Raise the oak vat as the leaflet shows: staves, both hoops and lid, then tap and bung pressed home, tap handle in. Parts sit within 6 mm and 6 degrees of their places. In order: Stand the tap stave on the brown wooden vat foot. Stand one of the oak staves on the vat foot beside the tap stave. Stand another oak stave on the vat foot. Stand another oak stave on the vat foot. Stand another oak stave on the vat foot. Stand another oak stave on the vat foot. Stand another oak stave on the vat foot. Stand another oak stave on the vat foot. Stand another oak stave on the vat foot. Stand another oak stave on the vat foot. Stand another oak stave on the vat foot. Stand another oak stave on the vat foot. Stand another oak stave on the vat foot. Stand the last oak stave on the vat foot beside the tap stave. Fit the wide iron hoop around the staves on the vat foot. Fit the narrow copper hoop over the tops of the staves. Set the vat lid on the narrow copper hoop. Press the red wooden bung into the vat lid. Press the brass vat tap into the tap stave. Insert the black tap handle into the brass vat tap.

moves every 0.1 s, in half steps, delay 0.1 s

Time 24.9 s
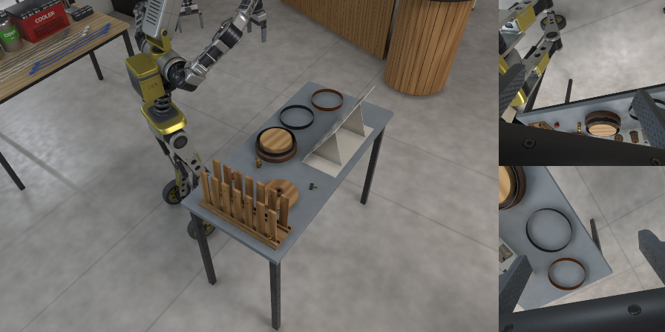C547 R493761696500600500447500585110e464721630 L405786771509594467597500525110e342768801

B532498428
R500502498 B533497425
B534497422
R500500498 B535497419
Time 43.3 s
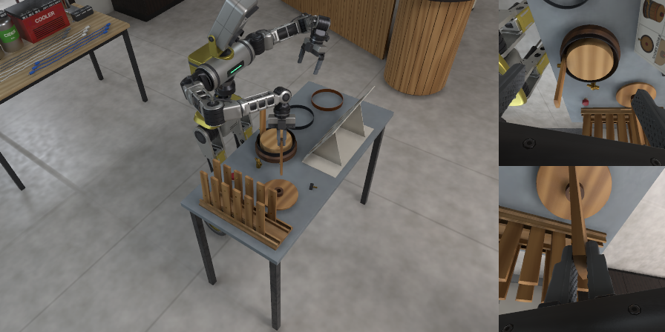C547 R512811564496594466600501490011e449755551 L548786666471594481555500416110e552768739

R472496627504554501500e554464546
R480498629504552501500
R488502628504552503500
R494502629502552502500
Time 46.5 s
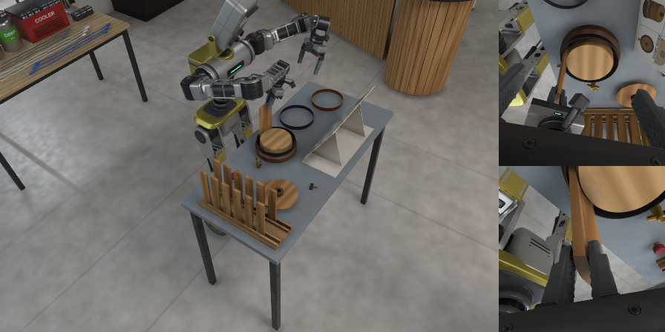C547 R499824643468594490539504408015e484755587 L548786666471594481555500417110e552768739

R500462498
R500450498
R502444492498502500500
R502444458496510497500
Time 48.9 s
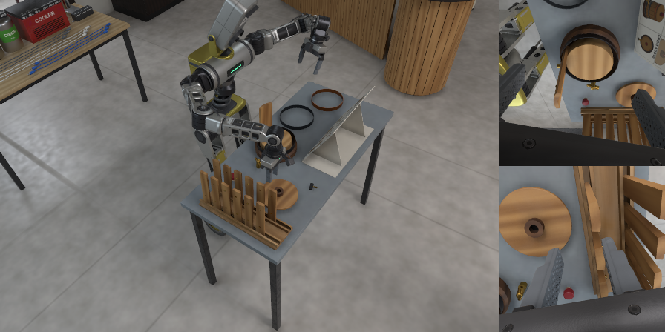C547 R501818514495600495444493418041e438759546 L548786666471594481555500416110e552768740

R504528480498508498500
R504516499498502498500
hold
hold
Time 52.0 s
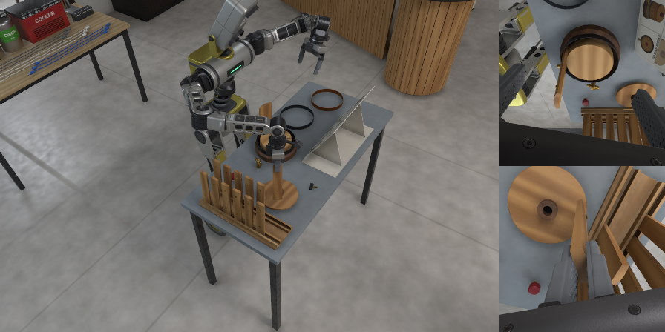C547 R508817537500600491518491402011e437756547 L548786666471594481555500417110e552768739

R518494614502410502500
R514494615502412502500
R510494614501412504500
R507494616501410504500
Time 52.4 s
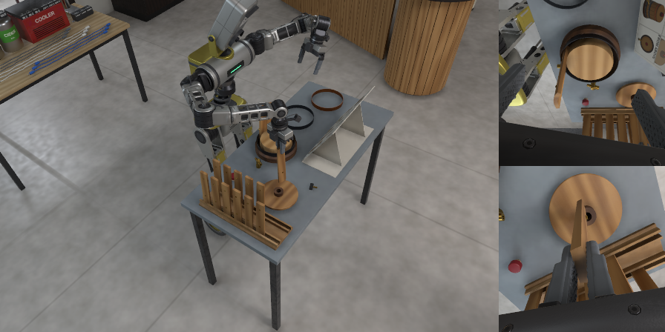C547 R512815558503600493569492428011e440755548 L548786666471594481555500417110e552768739

R505494615502410502500e535490517
R501494616502410502500e539490520
R501494616502412502500e544492523
R503496615504412503500
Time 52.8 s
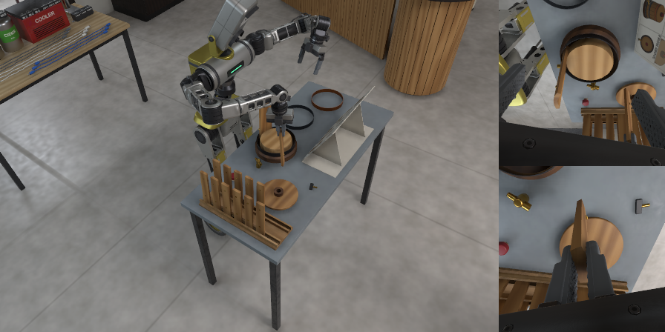C547 R513814583505600496599495488011e448754551 L548786666471594481555500416110e552768739

R507496616504410503500
R507496616502410502500
R510494614502410500500
R508496614502410500500
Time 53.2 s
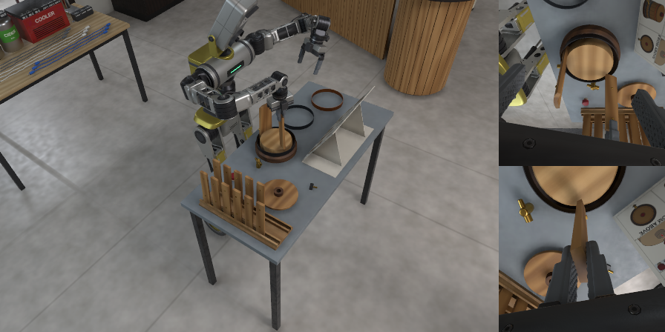C547 R515813608504600500585496552011e460754559 L548786666471594481555500416110e552768739

R505498615502412502500
R500500612500414502500e561502570
R488504600500420500500e547502560
R476506581502434500500e534506546
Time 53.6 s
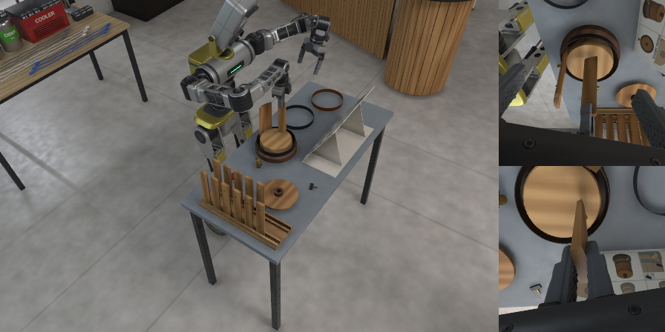C547 R516813636501600503528497596011e477755575 L548786666471594481555500416110e552768739

R474508550502462500500
R479506524
R488504510500498500500
hold
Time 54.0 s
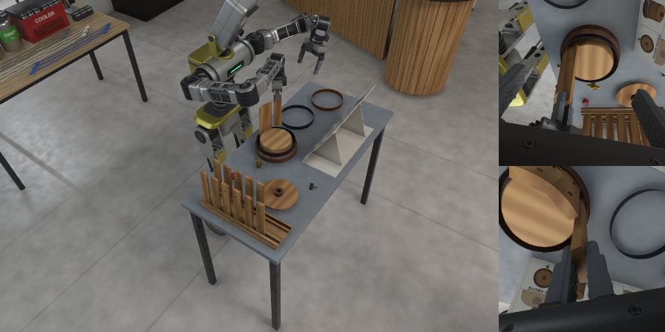C547 R511814645500600503504497600011e479756579 L548786666471594481555500416110e552768740

hold
hold
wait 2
R498500498
hold
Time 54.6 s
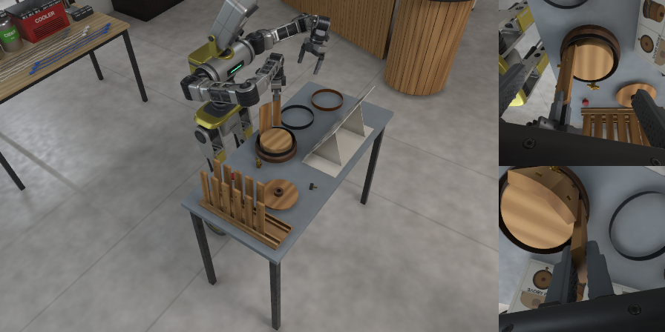C547 R511814646500600503504497600011e479756579 L548786666471594481555500417110e552768740

hold
hold
R496510501
R494520501
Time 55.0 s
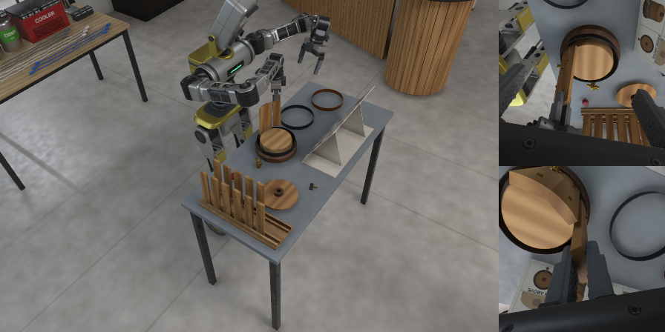C547 R510815646500600503504497600011e479756579 L548786666471594481555500417110e552768740

R494528499
R498534500
R500536500
R500532500
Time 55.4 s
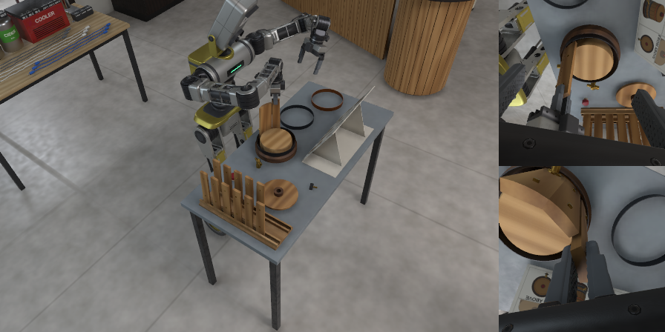C547 R509821646500600503504497600011e480759578 L548786666471594481555500417110e552768740

R500522500
R500512500
R500504500
hold
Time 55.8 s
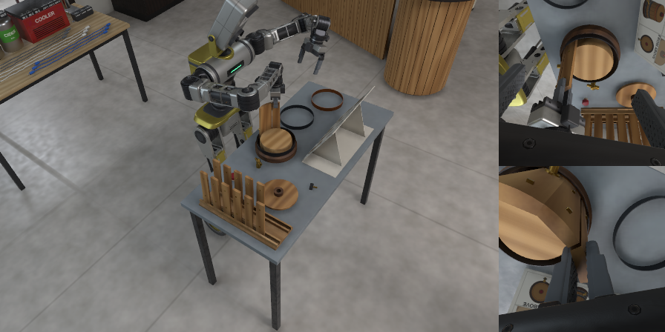C547 R510825646500600503504497600011e480761578 L548786666471594481555500416110e552768740

hold
R500502500500500500510
R500502500500500500504
hold
hold
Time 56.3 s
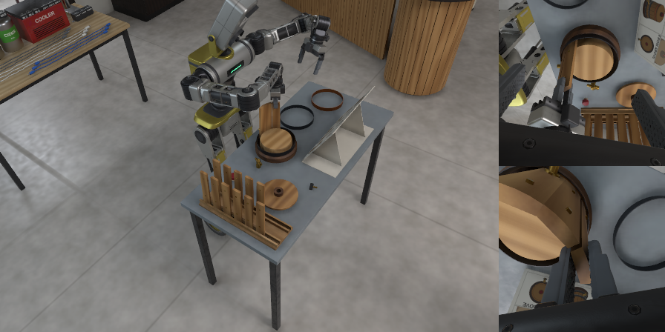C547 R510826646500600503504497600015e480762578 L548786666471594481555500416110e552768740

R500496500
R500490500
R500480500
R500468498
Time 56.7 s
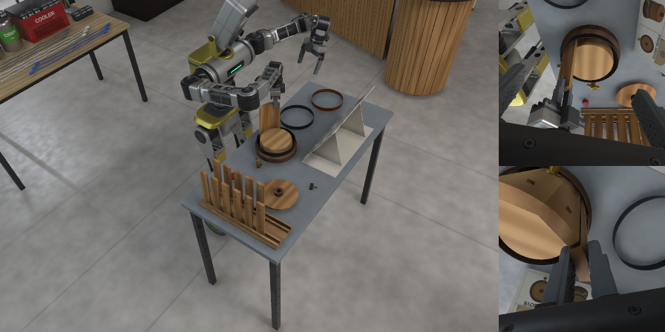C547 R509824646500600503504497600015e480761578 L548786666471594481555500417110e552768740

R500458498
R500450498
R496444479500504502500
R493442445498510502500
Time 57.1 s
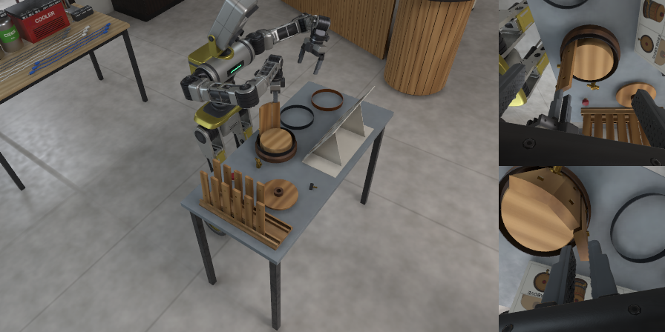C547 R509813644500600503505497600015e478756577 L548786666471594481555500417110e552768740

R487454412498512502504
R483478391498514502500
R481496380498516502505e424500423
R482504378498516502500
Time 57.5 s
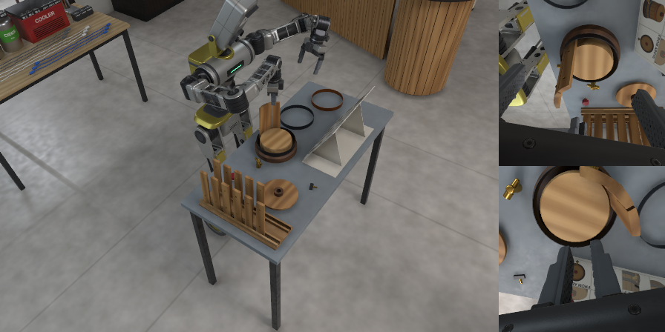C547 R506807625500600502514498599024e469753566 L548786666471594481555500417110e552768740

R482504376498516502504
R480508376495516503500
R482508378496516501505
R482508378496516501500
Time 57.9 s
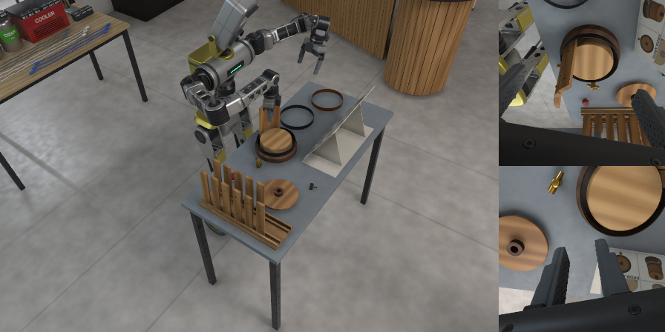C547 R502808598499600500526500597033e451756552 L548786666471594481555500417110e552768740

R482508376498516502504e424512470
R482510378498516502500e431510478
R484508378496516501504e440510484
R482508378496516501500e447512487
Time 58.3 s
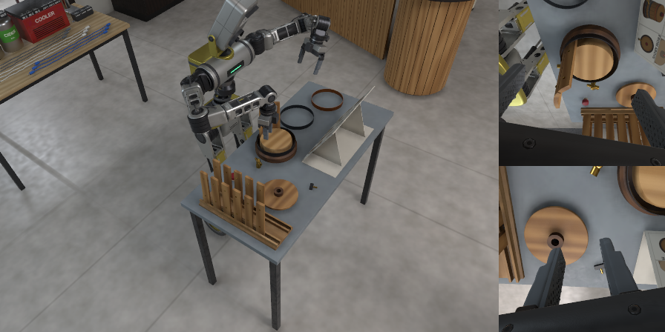C547 R497810569498600499539502592041e431760544 L548786666471594481555500417110e552768739

R482508376496516501500e455512491
R482510376496516501500e464506495
R482512378496516501500e472508496
R484514378496516499500
